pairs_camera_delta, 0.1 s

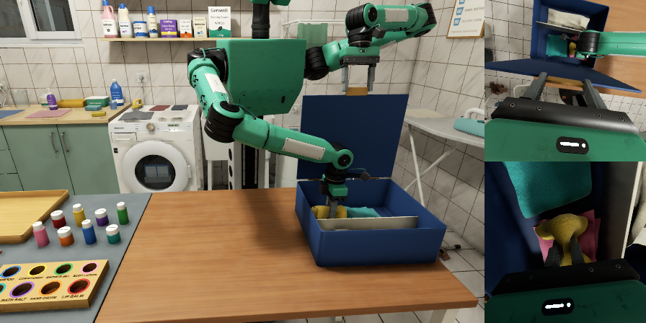R 301 173 969, 1 92 39, 5 39 -92, 18. L 370 -237 913, 1 99 16, -100 2 -4, 70. Base. Camera 1391, 0 -92 -39

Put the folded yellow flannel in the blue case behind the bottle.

R: position x=-1 y=+1 z=+1 rotation rx=+0.1 ry=-0.3 rz=-0.1 grip=-5 | L: position x=+0 y=+0 z=+0 rotation rx=-0.1 ry=-0.3 rz=+0.0 grip=-5 | base forward=+0 left=+0 turn_left=+0.0
